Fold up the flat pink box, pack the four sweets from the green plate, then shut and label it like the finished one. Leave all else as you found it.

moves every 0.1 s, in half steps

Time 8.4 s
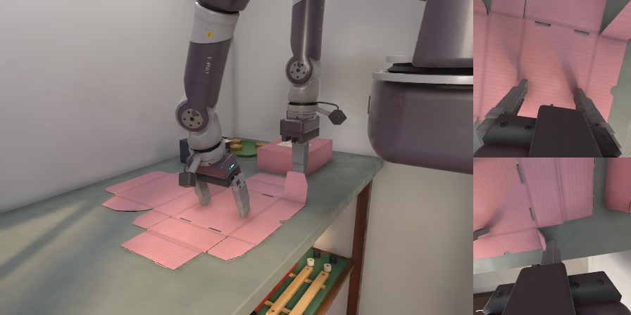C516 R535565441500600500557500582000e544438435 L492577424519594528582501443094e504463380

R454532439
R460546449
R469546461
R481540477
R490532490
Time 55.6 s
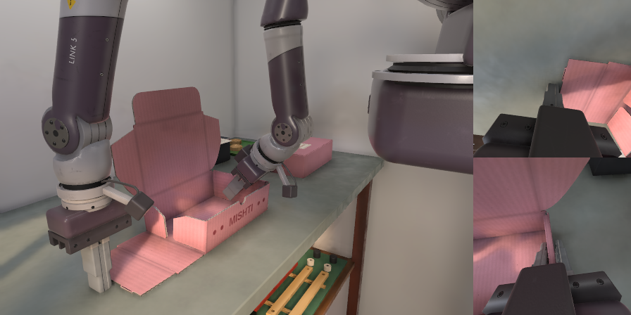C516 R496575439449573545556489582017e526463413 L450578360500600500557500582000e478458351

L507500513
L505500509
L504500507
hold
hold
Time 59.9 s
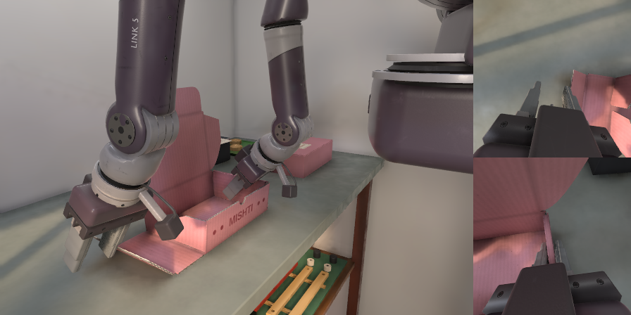C516 R496575439449573544556490582016e526463413 L446568363454586522556509582044e493453345

L523496536532502478500
L531500548545500466500
L533494552556500458500
L533486549565500452500
L536486546565502452500
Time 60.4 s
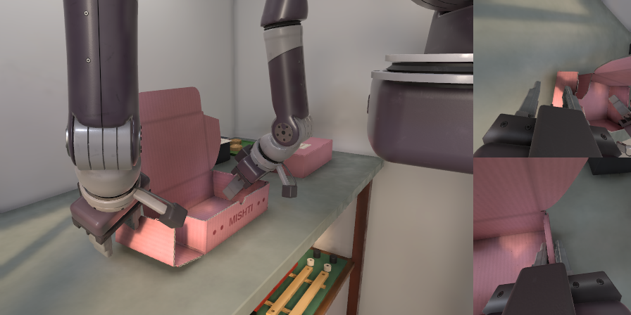C516 R496575439448573545556490582016e526463413 L453565374481577561550454574046e481453339

L537492545559502458500
L540496548545500469500
L541500552526500481500
L540496553
L538492552499502501500
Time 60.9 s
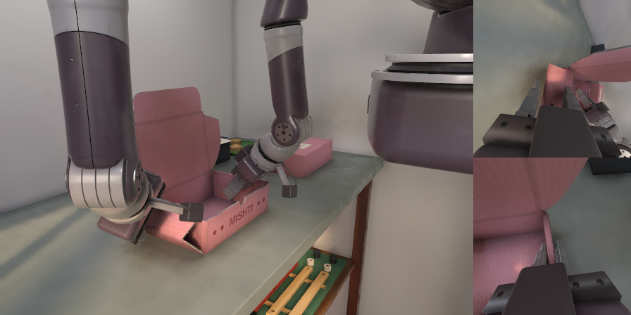C516 R496575439448573544556490582016e526463413 L462564387494560579539428558046e476462338

L531488545486502511500
L524490537474500519493
L520496533462498530500
L516504532455496543492
L512510524458494546500
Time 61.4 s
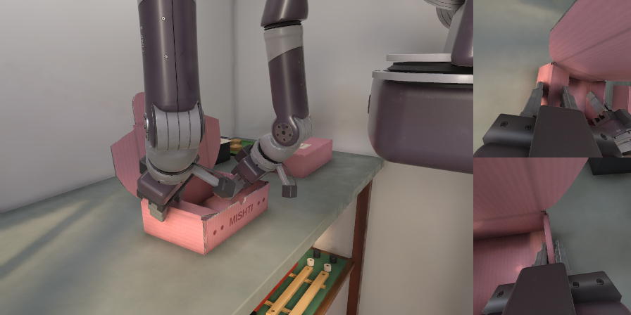C516 R496575439448573544556490582016e526463413 L467563396474577559552460575036e488451356

L505514514468492544494
L501520507483494535500
L497524506496496525492
L496530504498498516500
L497532506491500511492
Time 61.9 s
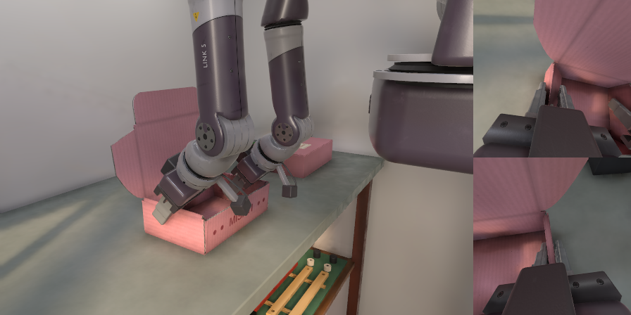C516 R496575439448573544556490582016e526463414 L466567396450573547555485582023e499455366

L493526501483500516500
L486524497478500523495
L485520495481500521497
L487514498490500510492
L492508497
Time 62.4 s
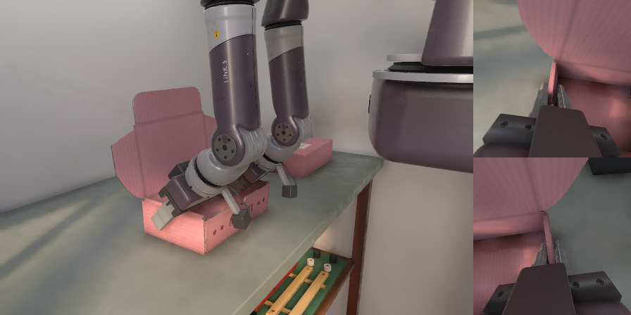C516 R496575439448573544556490582016e526463413 L465570395441571538557504582018e502460371

L494506497500498500492
hold
hold
L494504500499500501493
hold
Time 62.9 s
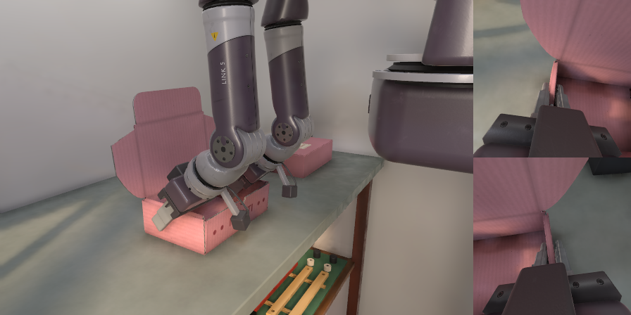C516 R496575439448573544556490582016e526463413 L465570395441571539557502582015e502461371

hold
L494504500496498501492
hold
L494502500499500501500
hold
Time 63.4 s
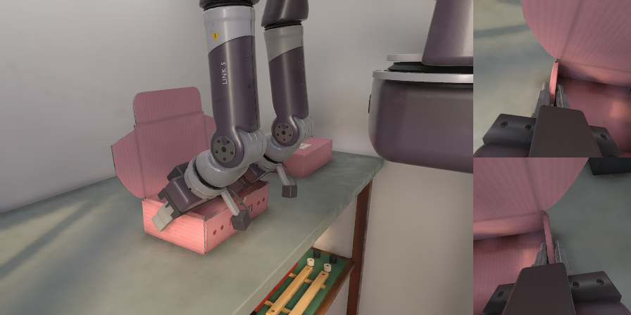C516 R496575439448573544556490582016e526463413 L465570395440571538556503583014e502461371

hold
hold
hold
hold
hold
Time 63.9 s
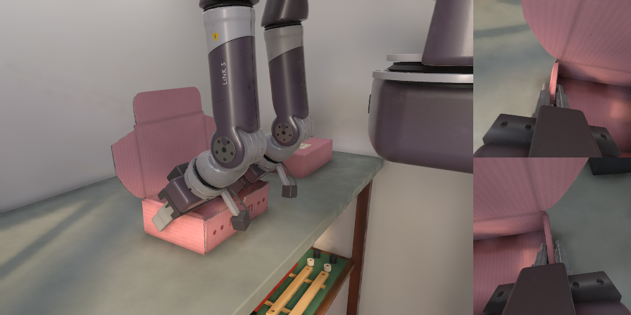C516 R496575439448573544556490582016e526463413 L465570395440570538556503583013e502461371

R498514507510500505507 L496508501497500500507
L496512501
L494518500
R498514507508500506500 L494524500
L496528498499500501507
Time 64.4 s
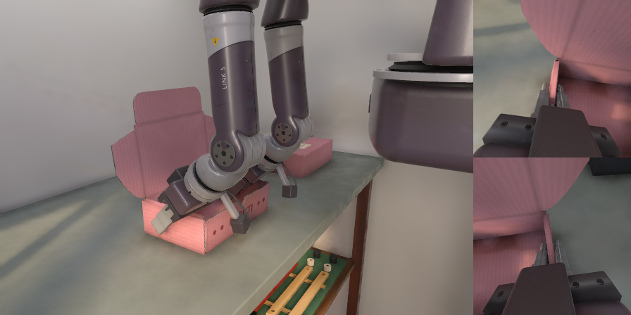C516 R496575439448573545556489582017e526463413 L465572395440571538556503583015e502462371

L496528498496502501500
L496528498494502506500
L494526497493502510500
L494524497493504510500
L494522497494502511500
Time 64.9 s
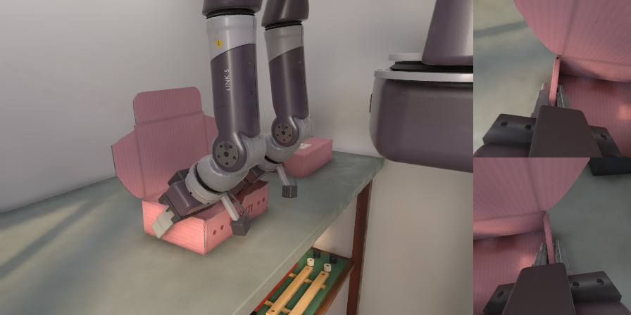C516 R496575439448573545556489582017e526463413 L465574395439572533556510582016e502463373

L493522498
L493522498500500508507
hold
hold
hold
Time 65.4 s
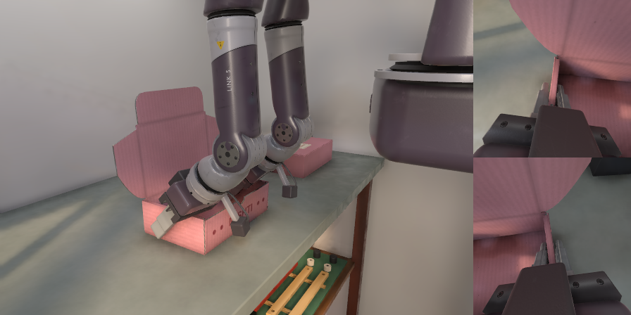C516 R496575439448573545556489582017e526463413 L465574394439572532557511582017e503464374

hold
L493520498501500507500
R498510507 L493514498
R498500507 L493500498
R498496507 L493494498
L494494500
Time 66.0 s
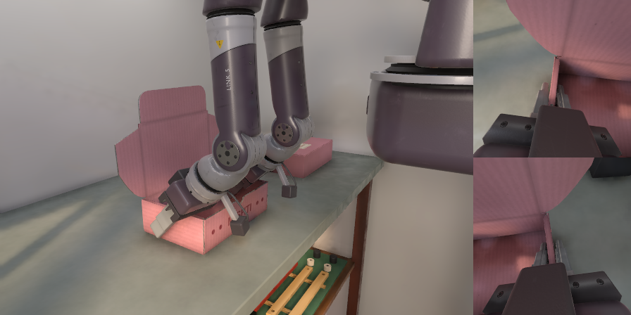C516 R496574440448572546556489582017e526463412 L464573395438572533556512582017e503463373

hold
hold
hold
B502497500
B506486500
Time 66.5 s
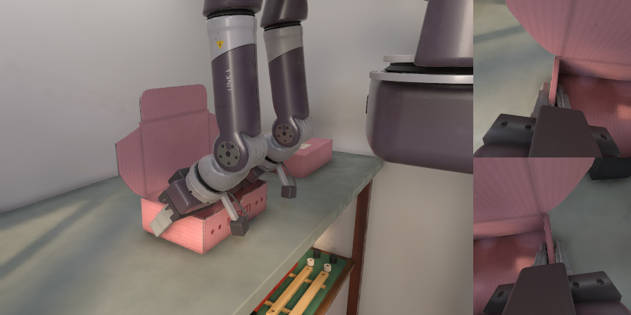C516 R496574440447571546556489582017e526463413 L464573395438571533556512582017e503463374

B512472500
B517459500
B521450500
B523447500
B522448500
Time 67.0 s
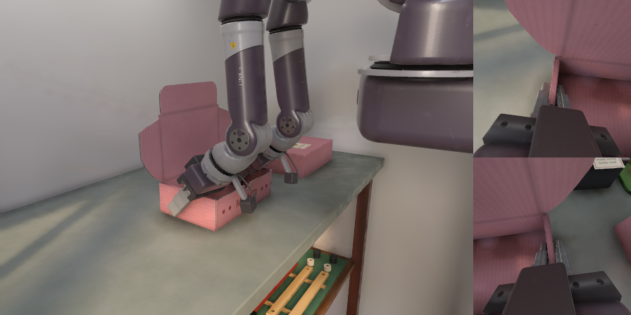C516 R500574463447571546556489582017e531463435 L469573418438571533557512582017e508463397

B519455500
B514467500
B508482500
hold
hold
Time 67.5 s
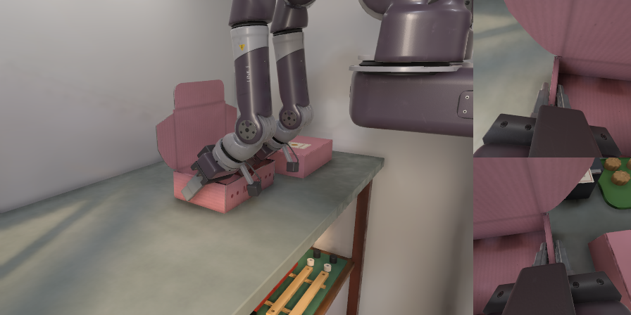C516 R503574479447571546556489582017e534463451 L472573434438571533557512582017e511463412

hold
hold
hold
R501500501500500500500 L501498501500500500500
L501498501
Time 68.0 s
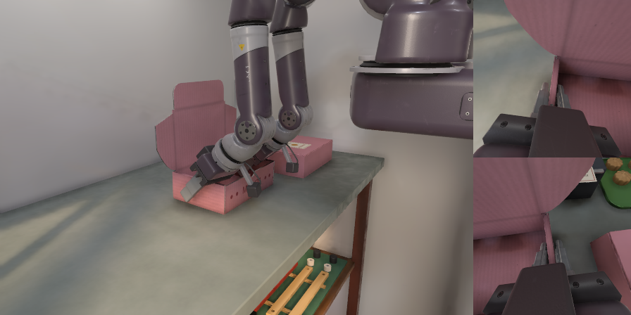C516 R503574478447571546556489582017e534463451 L472573433438571533556511582017e511463412

hold
hold
R503498500500500500500 L503498500500500500500
hold
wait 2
R501498499503500500519 L501498499499500501519
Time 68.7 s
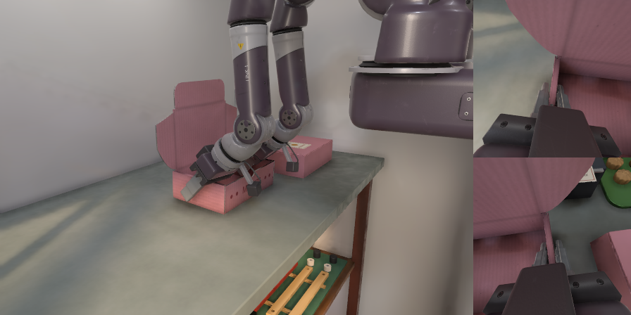C516 R503574478447572545556490582017e534463451 L472573433439572533556510582016e511462412

hold
R501500501 L501498499497500503500
L500498500
R501500501501500501504 L500498500500500503504
R501500501
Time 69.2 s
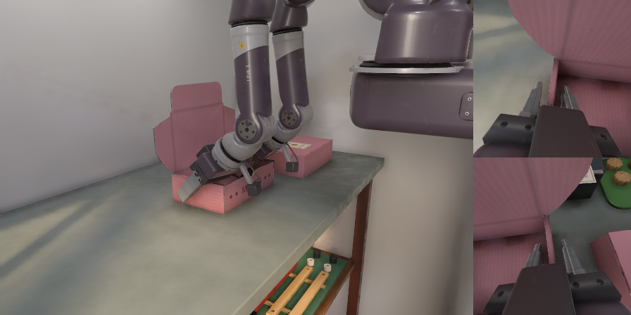C516 R503574478447571546556489582040e534463451 L472572433437571532556512582039e511463412

L503500500
R500486500497498503500 L503486500504500499500
R499468499493496507500 L506466500511496495500
R503442494490496510500 L509442497513496493500
R510422490490498510500 L514422492513498493500
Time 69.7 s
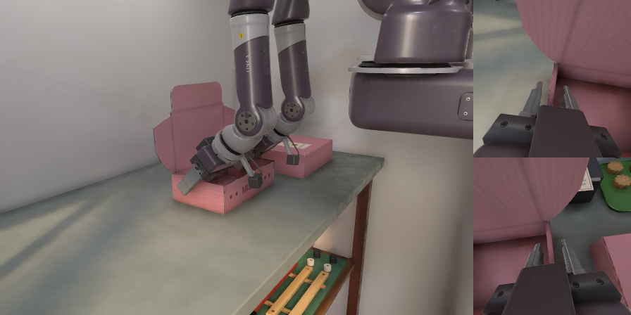C516 R503567478443571541555495584040e536457453 L472566433439571536555505584039e512456410

R521420496490496507500 L512418486503512492500
R531430507490490504503 L508426482487530493500
R543454525489490500500 L497434473470540495500
R555478550485492495505 L487434463455542496500
R553494576486502488500 L479436457446544493500
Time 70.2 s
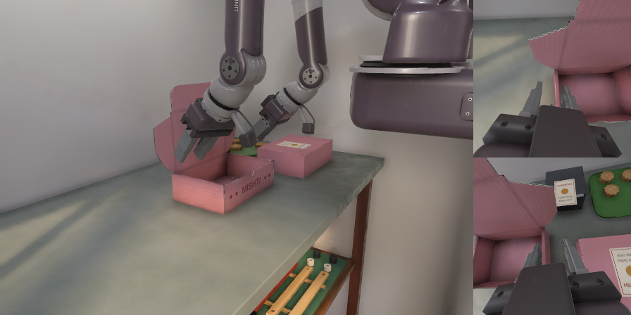C516 R512553482440574530549505587046e546440465 L473547427452580536574514566039e513433397

R547500599492512480504 L473440454444546490500
R531500597495516477500 L471450461452546487500
R518498583495514480500 L477462478464544485500
R511498570495512483500 L478470485471538486500
R509498571495510483503e511496514 L475472488471540486500e474488505
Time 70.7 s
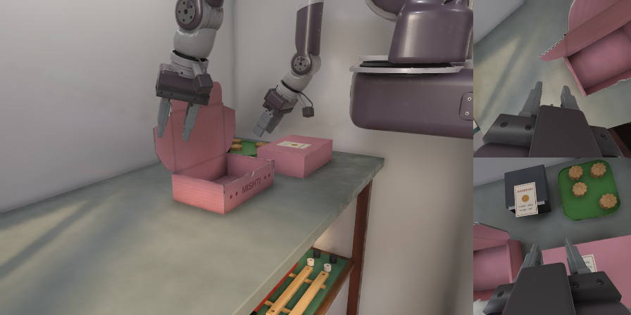C516 R519553505456585530559502581050e555435480 L467535419473595517594523525039e513422390

R509498591494510479500 L466470499468552481500e466498513
R510498609492510477503 L459470514470566474500
R509498618488510476500 L458474529482570470500
R508498616486508477503 L464480534501568469500
R509502618485506478500 L475484529522562474500
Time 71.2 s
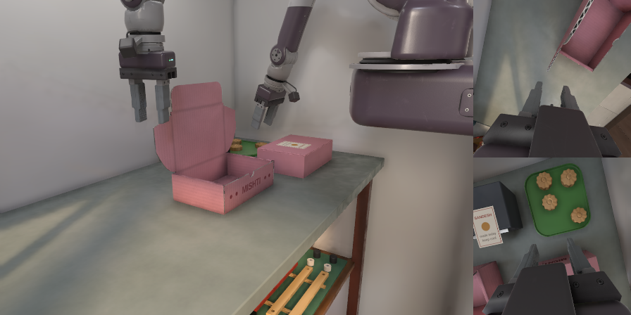C516 R520553533477594524565496576059e559439492 L456529423502600507594500467039e502426394

R514510614485506481503 L484488518536550480500
R510528595485502484500 L493492507527530491500
R506546574486498485500
R504552548488496487500
R502544526490494490500 L503500500
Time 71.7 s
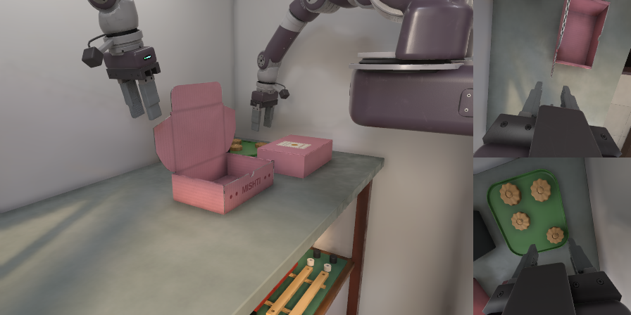C516 R522562556492599510565497576062e560461505 L454527426514597521584500445039e497430391

R500524508
hold
hold
hold
R500498497500500500500
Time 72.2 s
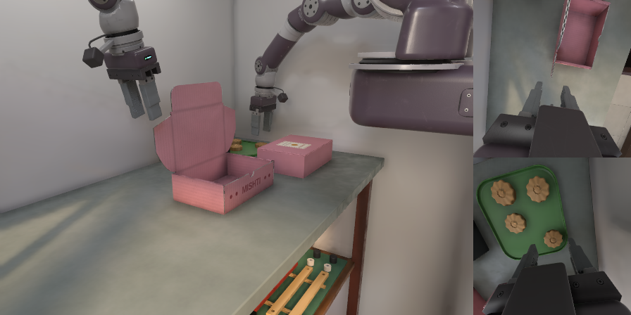C516 R522565557494599508563497578062e559467506 L454527426513597521584500445039e497430391

hold
L503498497
L504498493
R503498497
hold
